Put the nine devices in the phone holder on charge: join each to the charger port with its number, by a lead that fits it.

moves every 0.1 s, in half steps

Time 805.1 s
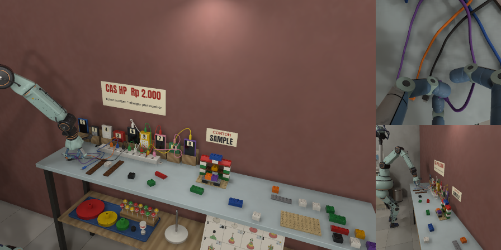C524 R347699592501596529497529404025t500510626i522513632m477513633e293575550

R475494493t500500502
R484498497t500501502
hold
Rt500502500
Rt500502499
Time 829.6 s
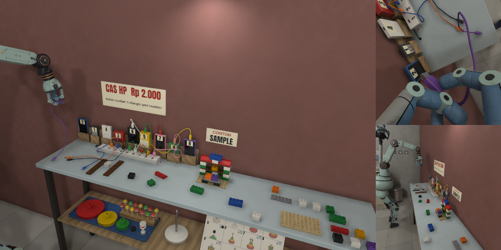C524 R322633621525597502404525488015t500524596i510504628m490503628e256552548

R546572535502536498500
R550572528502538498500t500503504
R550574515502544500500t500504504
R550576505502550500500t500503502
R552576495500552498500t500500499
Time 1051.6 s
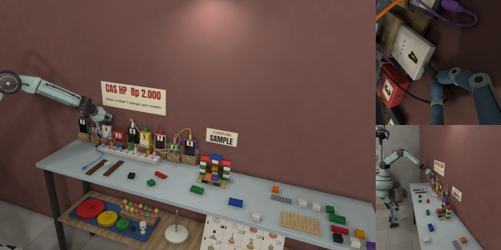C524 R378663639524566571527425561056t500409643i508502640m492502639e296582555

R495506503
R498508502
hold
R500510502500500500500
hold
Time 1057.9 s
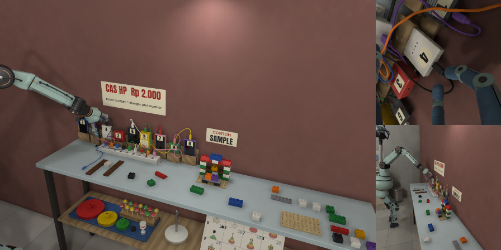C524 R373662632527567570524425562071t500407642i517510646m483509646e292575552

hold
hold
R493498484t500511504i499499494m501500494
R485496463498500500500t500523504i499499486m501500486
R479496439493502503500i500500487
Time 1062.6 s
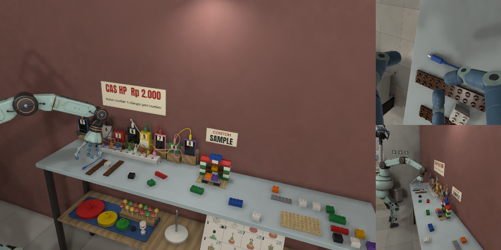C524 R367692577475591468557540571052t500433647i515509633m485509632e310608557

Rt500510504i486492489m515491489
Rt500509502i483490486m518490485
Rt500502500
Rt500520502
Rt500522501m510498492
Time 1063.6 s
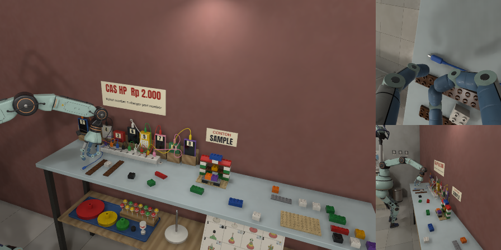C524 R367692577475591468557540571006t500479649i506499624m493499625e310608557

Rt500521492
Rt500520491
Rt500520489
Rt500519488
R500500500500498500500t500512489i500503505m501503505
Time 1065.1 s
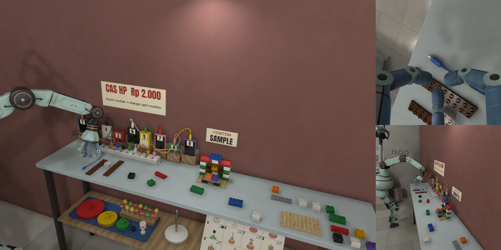C524 R364692578482592464540540582020t500482633i515509632m484509633e306602559

Rt500507505
Rt500509503
Rt500515495
Rt500517490
Rt500517489
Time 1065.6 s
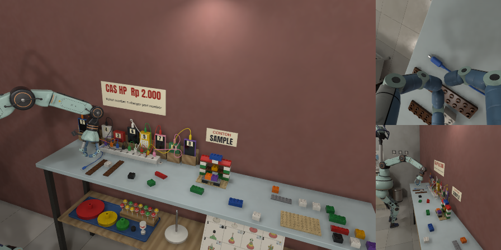C524 R364692578482592464540540582008t500500629i515509632m484509633e306602559

Rt500516488
Rt500515487
Rt500514486
Rt500512485
Rt500511486
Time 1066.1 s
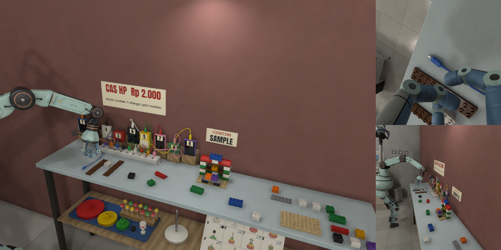C524 R364692578482592464540540582022t500522609i515509632m484509633e306602559

Rt500508489
hold
R498502498t500502496
R493514484t500500498
R485526471t500500499
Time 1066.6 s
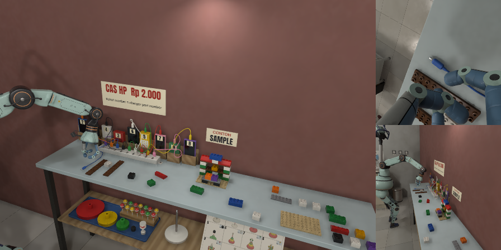C524 R363694576482591464540540582026t500528599i515509632m484509633e306601559

R483536468
R487536473t500500501
R490534480t500500502
R494528489
R497524495t500499498
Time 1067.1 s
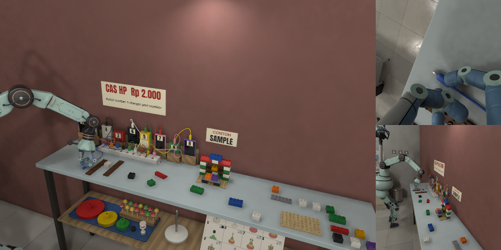C524 R360703570482591464540540582026t500528601i515509632m484509633e306599557

R498518498t500499498
R498512500
R493506503t500500499
R491504504
R493502505
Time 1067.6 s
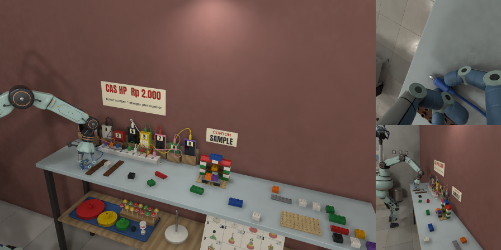C524 R359705571482591464540540582026t500527598i515509632m484509633e306600558

Rt500500501
hold
R500500500t500501502
hold
R500500500498498500500t500500498
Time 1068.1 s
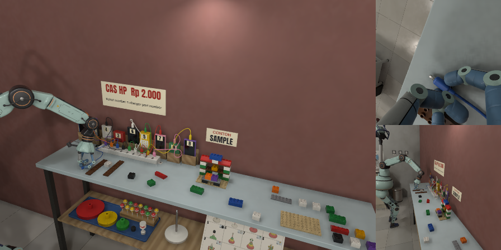C524 R358705571482591464540540582026t500528600i515509632m484509633e306600558

R500504498498496500500t500499498
R500506498500496500500
R502504498500496500500
hold
hold
R500498500t500501501
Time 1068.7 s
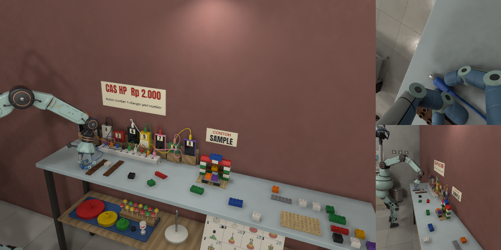C524 R359706571484591463538541583026t500527598i515509632m484509633e306601559

R498496500
Rt500501502
hold
Rt500499499
hold
Ri496498501m504498501
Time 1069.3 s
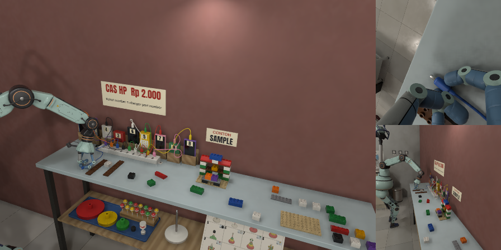C524 R359706571484591463538541583026t500527598i515509632m484509633e306600558

Rt500500499
Ri493496495m507496495
Ri493496495m507496495
Rt500500501i493496495m508497495
Rt500500502i492497495m509499495
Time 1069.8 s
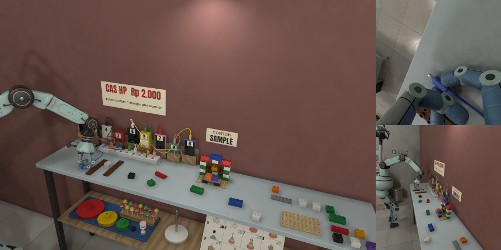C524 R359706571484591463538541583020t500527598i513505632m487505632e306600558

Ri492498495m509500495
Rt500501501
Rt500500498
Ri491500495
hold
hold
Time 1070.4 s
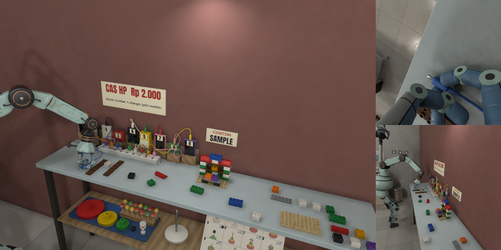C524 R359706571484591463538541583020t500527598i513504632m487505632e306600558

R502488500
R502474500
R503458505
R506448509504500501500
R517430519515500495500
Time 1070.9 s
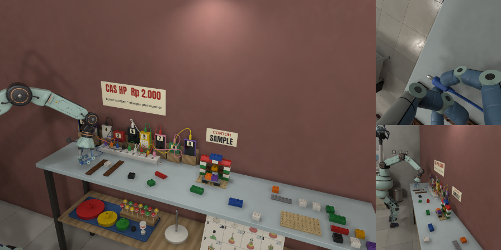C524 R359698572484592464538540584020t500527598i513504632m487505632e304596557

R527416527528500489500
R532416534539500485500
R535428539546500484500
R537438543548500482500
R539444544548500482500
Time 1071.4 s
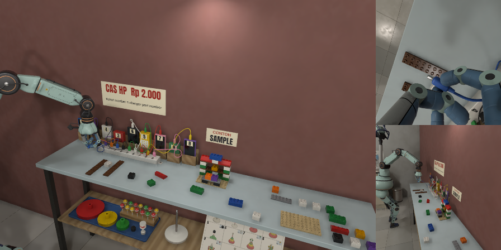C524 R369678583497600498541503591020t500527597i513504632m487506632e299580549

R539452544546500482500
R540456548548500482500
R540462548548500482500
R541462552550502481500
R543466555548502482500
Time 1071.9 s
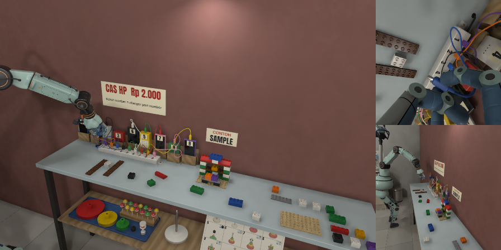C524 R380666597513591540538458582020t500527598i513504632m487506632e297574543

R546468559548500482500
R551472566548500482500
R554476571546500482500
R550484572539500485500
R541494565528500489500
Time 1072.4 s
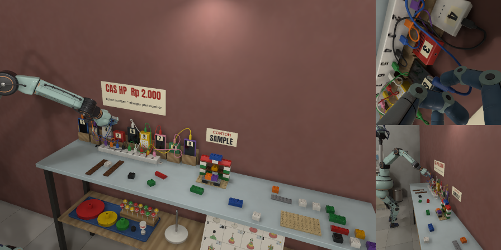C524 R393658616525565572530425559020t500527597i513504632m487506632e303581543

R531504554518500493500
R521510542
R510508524
R502504509
hold
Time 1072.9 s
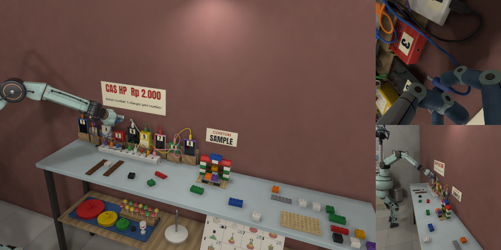C524 R398659625527559576527420553020t500527598i513504632m487506632e307589547

hold
R500514510505500497500
R502528523509502496500
R503540529514502492500
R502540531516500491500
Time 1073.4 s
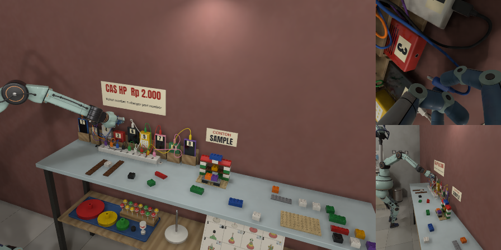C524 R399664629529554579525416548020t500527597i513504632m487506632e308592549

R502538523514500492500
R501530514511502496500
R501518506
R500506502502500498500
hold
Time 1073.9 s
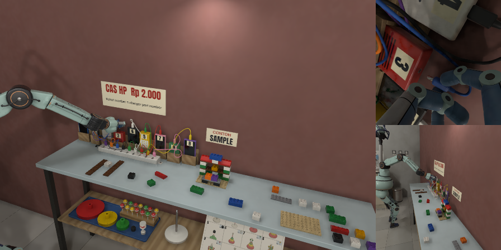C524 R399670633531546583522411541020t500527598i513504632m487506632e310598550

hold
hold
R498506498506500499500
R498510498513500498500
R500512498
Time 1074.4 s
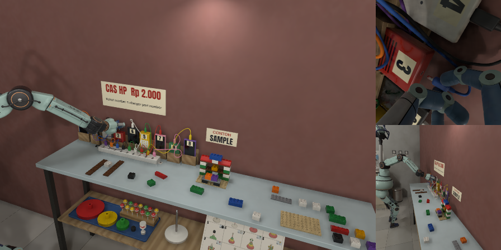C524 R399671632532542585521409536020t500527597i513504632m487506632e310599550

R500512498
R500510500
R500508500
R500506500
R500506500
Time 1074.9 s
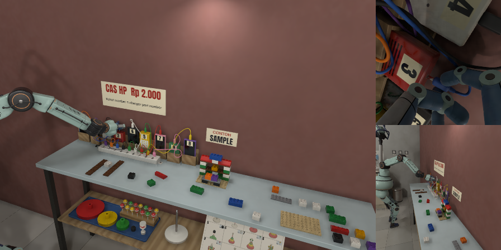C524 R399673632532541585521409536021t500527598i513505632m487506632e311600550

hold
hold
hold
R500500500
R500496500
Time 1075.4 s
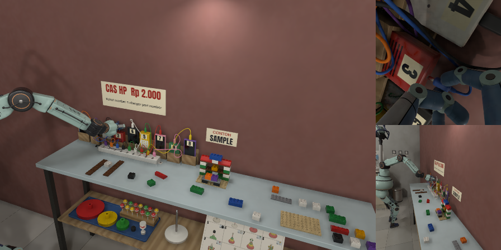C524 R399673632532541585521409536021t500527597i513505632m488507632e311601550

R498496498
R498496498
hold
hold
hold
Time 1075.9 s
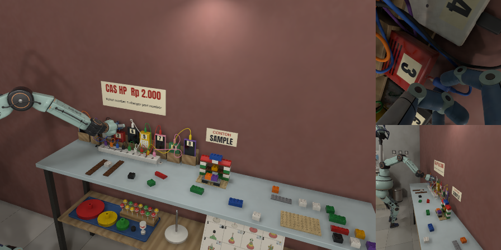C524 R398673632532541585521409536021t500527598i513505632m488507632e311600550

R500502500
R500504500
R500506500
R500506500
hold
